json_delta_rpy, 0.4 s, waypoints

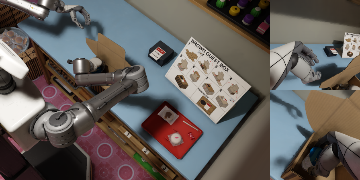R 530 79 871, 5 1 -100, 99 14 5, 51, tips 13 15 134, 25 80 135, 6 84 135, -11 78 131. L 622 243 1063, 0 -71 -71, -100 0 1, 27, tips 15 -29 134, 25 -72 135, 6 -73 135, -11 -73 131. Base. Camera -54 -621 2213, 42 29 -86, 67 -74 8

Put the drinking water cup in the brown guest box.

{"right": {"position": {"x": 0.2, "y": -0.3, "z": 0.1}, "grip": 0.51, "thumb": {"thumb_x": 0.0, "thumb_y": -1.2, "thumb_z": 0.0}, "index": {"index_x": 0.1, "index_y": 1.0, "index_z": 0.0}, "middle": {"middle_x": 0.0, "middle_y": 1.1, "middle_z": 0.0}, "ring": {"ring_x": 0.0, "ring_y": 1.1, "ring_z": 0.0}}, "left": {"position": {"x": -0.1, "y": 0.1, "z": 0.1}, "thumb": {"thumb_x": -0.2, "thumb_y": 0.2, "thumb_z": 0.0}, "index": {"index_x": -0.3, "index_y": -0.6, "index_z": -0.1}, "middle": {"middle_x": 0.0, "middle_y": 0.6, "middle_z": 0.0}}, "base": {"forward": 0.0, "left": -0.1, "turn_left": 0.0}}
